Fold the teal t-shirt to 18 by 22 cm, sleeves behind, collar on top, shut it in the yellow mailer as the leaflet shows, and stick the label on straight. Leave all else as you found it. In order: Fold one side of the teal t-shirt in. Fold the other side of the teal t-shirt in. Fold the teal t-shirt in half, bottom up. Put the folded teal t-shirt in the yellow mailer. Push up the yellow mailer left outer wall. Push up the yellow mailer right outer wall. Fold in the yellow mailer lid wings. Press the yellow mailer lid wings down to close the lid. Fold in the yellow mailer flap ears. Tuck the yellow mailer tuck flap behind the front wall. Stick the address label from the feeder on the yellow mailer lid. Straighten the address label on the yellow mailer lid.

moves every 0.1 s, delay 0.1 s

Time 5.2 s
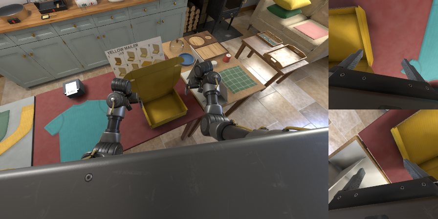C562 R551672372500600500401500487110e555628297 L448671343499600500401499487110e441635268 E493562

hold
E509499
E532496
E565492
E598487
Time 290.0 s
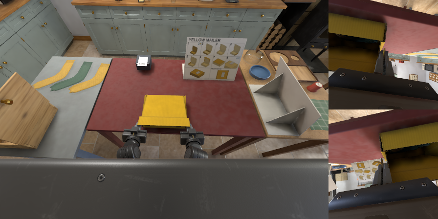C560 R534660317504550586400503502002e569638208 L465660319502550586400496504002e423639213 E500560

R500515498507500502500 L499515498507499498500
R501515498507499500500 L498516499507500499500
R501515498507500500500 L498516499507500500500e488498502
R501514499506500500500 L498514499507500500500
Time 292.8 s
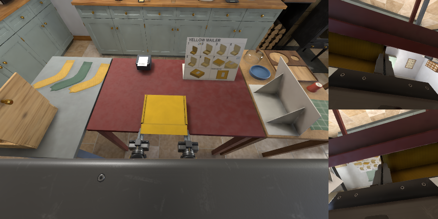C560 R534680317502514599400499502002e572639212 L465680319504514599400503503002e422639216 E500560

R501500502507500499500 L498501502507499500500
R501500502508500499500 L498501503507499500500
R502501502508500500500 L499500503507499500500
R502500502508500500500 L499500503508500500500
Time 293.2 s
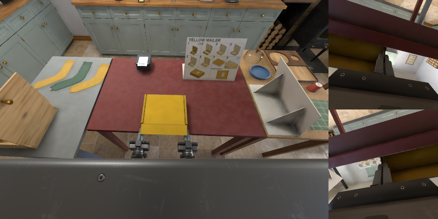C560 R534681318503506600400500503002e570639213 L465681320504506600400503503002e424640217 E500560

R501500503508500499500 L499501503508500500500
R501500503508500499500 L498500503507500500500
L499500502505500500500
hold
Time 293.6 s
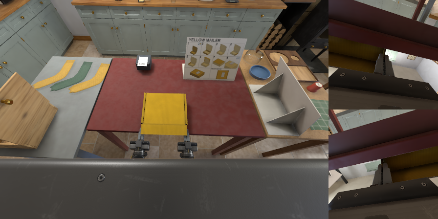C560 R534681319503496600400500502002e565640216 L465681321504495600400503504002e428641220 E500560

R501499500501500500500
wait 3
R501500500 L499500500500499500500
R501501500
L499501501
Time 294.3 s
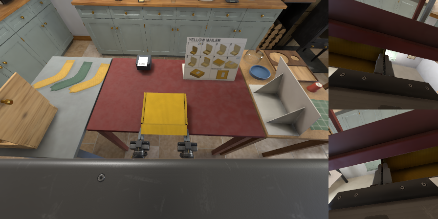C560 R534681319503495600400499503002e565640217 L465681321503495600400503504002e429641220 E500560

R500501501
L499500502
R501500502 L499500503
R501500503 L499500504
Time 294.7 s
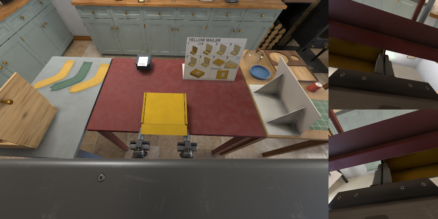C560 R534682319503495600400500503002e565640217 L465681321503495600400503504002e429641220 E500560

R501500503
L499500503
R501499502
L499499502
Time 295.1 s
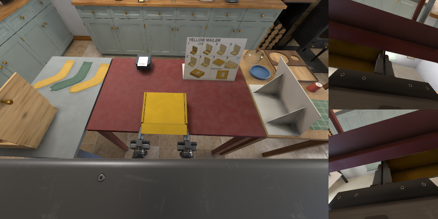C560 R534682320503495600400500503002e564641218 L465682322503495600400503504002e429641221 E500560

hold
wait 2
L499500500
R500500499501500501500
R500501499 L499501500
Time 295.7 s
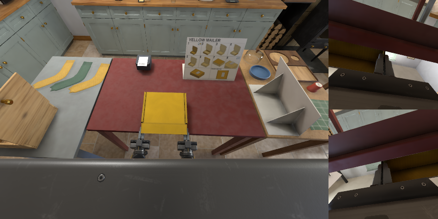C560 R534682320503495600400499503002e564641218 L465682323503495600400503504002e429641221 E500560

hold
R501501500 L500502500
R501501500
R501501500 L500502500
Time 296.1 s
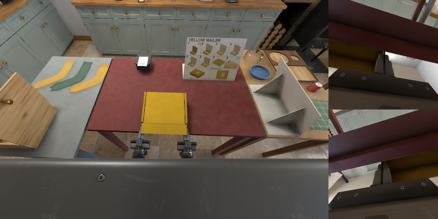C560 R534682320503495600400499503002e564641218 L465682323503495600400503504002e430641221 E500560

R500502500
hold
R500503500 L499503501
hold
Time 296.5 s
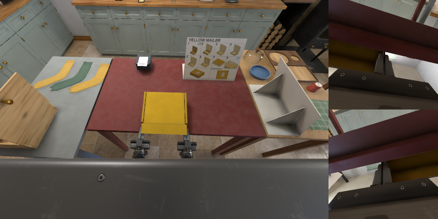C560 R534682321503494600400499503002e563641219 L465682323503494600400503504002e430641222 E500560

R500500501 L500500501500500500500
L500500501499500500500
hold
hold
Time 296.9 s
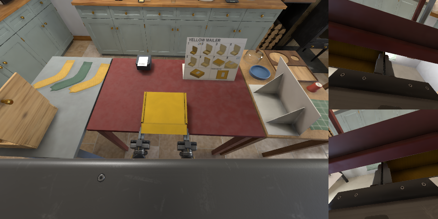C560 R534682321503494600400499503002e564641218 L465682323504495600400503504002e430641221 E500560

R500501499
hold
hold
R500502500499500500500 L499502500499500499500
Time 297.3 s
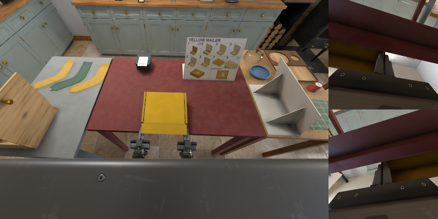C560 R534682321503494600400499503002e564641218 L465682323504495600400502504002e430641221 E500560

L500503500
R500503500
R500504501 L499504501
R500504502 L499504503
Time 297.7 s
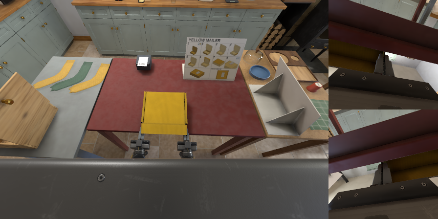C560 R534682321503494600400499503002e563641219 L465682323504495600400503504002e430641222 E500560

R500504503498500500500 L499504504
R500503504 L499503504
R500503504 L499503505
R500503504
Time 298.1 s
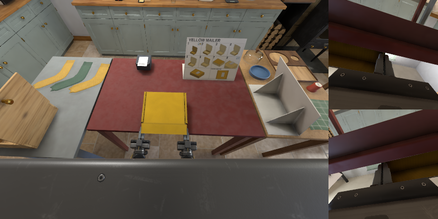C560 R534682322503494600400499503002e563641219 L465682324504495600400503504002e430641223 E500560

R500503504 L500503504
hold
hold
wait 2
R500504504497500499500 L499504505
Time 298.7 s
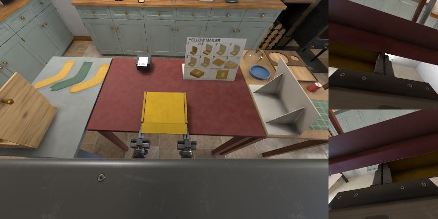C560 R534682322503494600400499503002e563641220 L465682324504495600400503504002e430642223 E500560

R500505505 L499505506498500501500
R501505504497501499500
L500504504498499501500
R501504502498500499500
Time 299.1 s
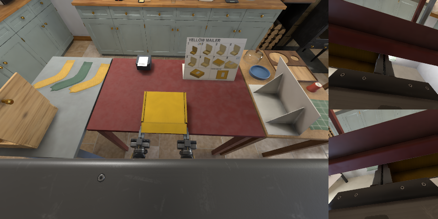C560 R534683323503495600400500504002e563641220 L465683325504495600400502504003e431642224 E500560

R501504502498500499500 L500503503499499501500
hold
R501503502498501499500 L500503503499500501500
hold
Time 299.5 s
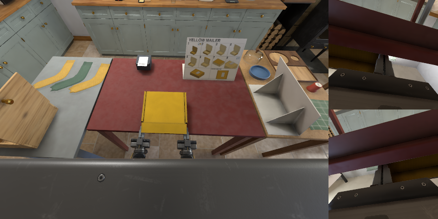C560 R534683323504495600400501504002e563641220 L465683325503495600400501503002e431642224 E500560

hold
R501503502498500499500 L500503502
hold
hold
R501502503 L500502502499499501500
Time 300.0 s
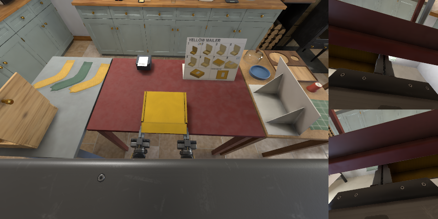C560 R534683323503496600400502503002e563641220 L465683325503495600400500503002e431642224 E500560

R501501503 L500501502
R501500501497500500500 L500499500498500500500
R501498497496500500500 L500498497496500499500
R501497492495501501500 L500497493495500498500
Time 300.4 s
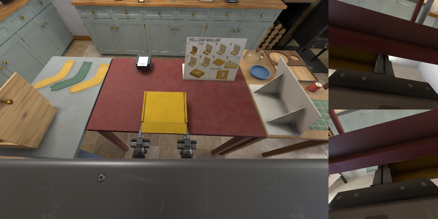C560 R534683322503499600400502503002e565641218 L465683324503499600400500503002e429641221 E500560

R500497489495501501500 L500497489495500499500
R499497487495500501500 L500497486495500499500
R499498486495500501500 L500498486495500499500
R500499487496500501500 L500498488495500499500
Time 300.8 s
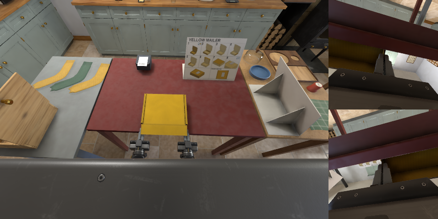C560 R534682318503506600400501503002e568640214 L465682320503506600400501503002e426640218 E500560

R500499489497500501500 L500499490497500499500
R500499492498500500500 L500500492
R500500494 L500500494
R500500497 L500500497500499500500
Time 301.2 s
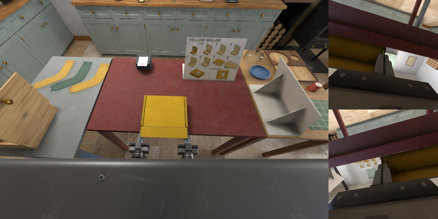C560 R534681313503511599400500503002e570638209 L465681316504510599400502503002e423639214 E500560

hold
hold
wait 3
R500501501 L499501501
R500501502 L499502502500500501500
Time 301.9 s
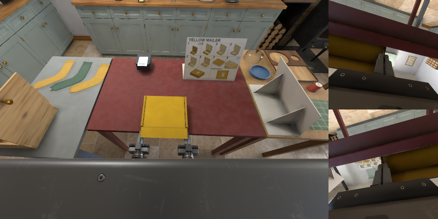C560 R534681313503511599400500503002e570638209 L465681315503510599400502503002e424639213 E500560

R500501503
R500501503 L500501503
R500501502 L500501503
R500501502 L500501503
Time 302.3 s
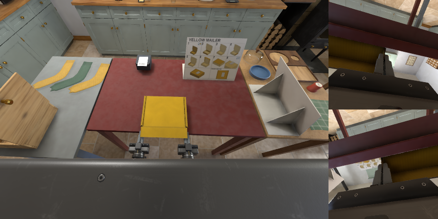C560 R534682314503511599400500503002e569638210 L465682316503510599400501503002e424639214 E500560

R500501502 L500501502
R500501502 L500501502
hold
hold
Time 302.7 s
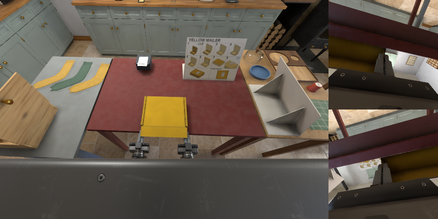C560 R534682315503511599400500503002e569639211 L465682317503510599400501503002e424639215 E500560

hold
R500501501501500500500 L500501501501499500500
R500501502503500500500 L500501502502499500500
R500501503504500500500 L500501503503500500500
R500501504504500500500 L500501504504500500500
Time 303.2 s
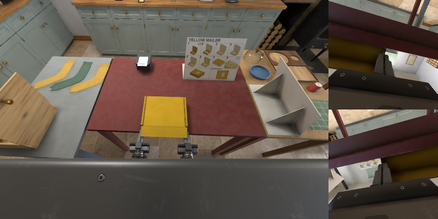C560 R534682315503509600400500503002e569639211 L465682317503508600400501503002e425640215 E500560

R500501504504500500500 L500501503504500500500
R500501503504500500500 L501501503504500500500
R501501503504500500500 L501501503504500500500
R500501503505500500500 L501501503504500500500
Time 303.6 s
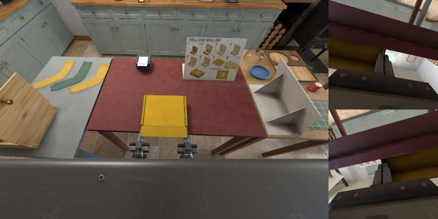C560 R534682316503502600400500503002e566640214 L465682318503501600400501503002e428640217 E500560

R500501504505500500500 L500501503505499500500
R500500503505500500500 L500501503504499499500
R500500502 L501500502502500499500
L500500501501500500500
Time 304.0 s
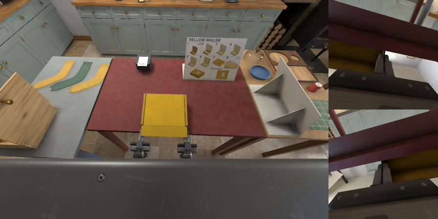C560 R534683317503495600400500503002e564640216 L465683319503495600400501503002e431641219 E500560

hold
hold
hold
hold
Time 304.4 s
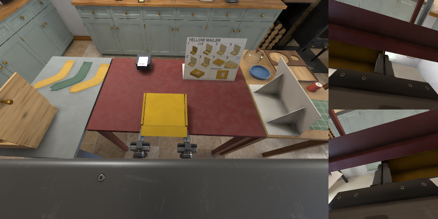C560 R534683318503495600400500503002e564640216 L465683320503495600400501503002e431641219 E500560

hold
R500501500 L500501500
hold
R500502500 L500502500
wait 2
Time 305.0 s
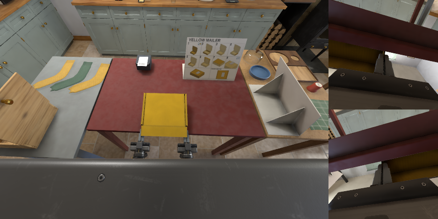C560 R534683318503495600400500503002e563640216 L465683320503494600400501503002e431641220 E500560

hold
hold
R500502502 L500502502
L500502503
R500501503 L500502504
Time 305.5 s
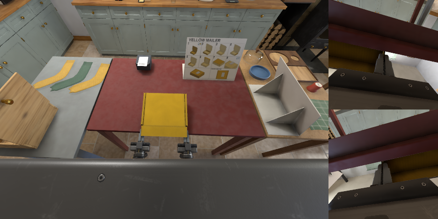C560 R534683318503494600400500503002e563640217 L465683320503494600400501503002e431641220 E500560

R500502504 L500502504
R500502504 L500502504
R500502504 L500502504
R500502504 L500502504
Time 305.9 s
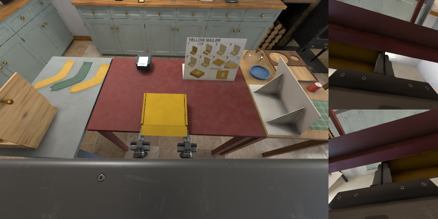C560 R534683319503494600400500503002e563640218 L465683321503494600400501503002e432641221 E500560

R500502504 L500502504
R500502504 L500502504
R500502504 L500502504
R500502504 L500502504
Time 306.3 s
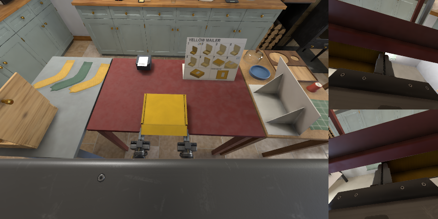C560 R534683320503494600400500503002e563641218 L465683322503494600400501503002e432641221 E500560

R500502504 L500502504
R500502504 L500502504
R500502504 L500503504
R500502504 L500502504
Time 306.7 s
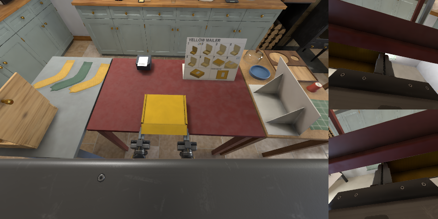C560 R534683321503494600400500503002e563641219 L465683323503494600400501503002e432641222 E500560

hold
hold
hold
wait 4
R500502502500501500500 L500502502500500500500
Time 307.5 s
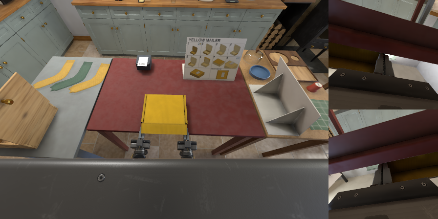C560 R534683321503494600400500503002e563641219 L465683323503494600400501503002e432641222 E500560

R500502503501501500500 L500502503501500500500
R500502503502500500500 L501502503502500500500
R500502503502500500500 L501502503503499500500
R500501503503500500500 L501502503503500500500
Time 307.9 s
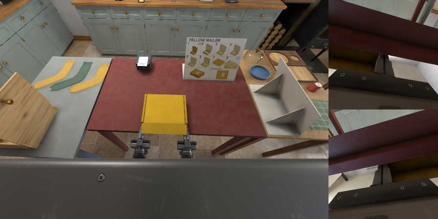C560 R534683322503491600400500503002e562641220 L465683324503491600400501503002e433642223 E500560

R500501503503500500500 L501501503503500500500
R500501503503500500500 L501501503503500499500
R500501503503500500500 L500500502503500499500
R500500502503500500500 L500500502504499500500
